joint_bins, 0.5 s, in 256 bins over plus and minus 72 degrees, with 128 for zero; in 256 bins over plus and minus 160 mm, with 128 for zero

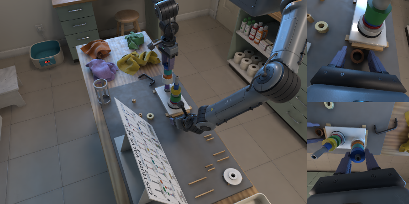R joints 87 16 -113 108 -68 -10 -13, 370 -52 989, 0 0 -100, 23 -97 0, 41. L joints 57 42 -119 77 -8 26 -143, 397 157 812, 0 -73 -68, -100 1 0, 62. Torso joints 651. Base. Camera 741 789 1697, -22 -65 -73, -94 35 -2

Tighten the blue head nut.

123 130 134 127 123 125 230 85 128 128 128 128 128 128 128 168 128 128 128 128
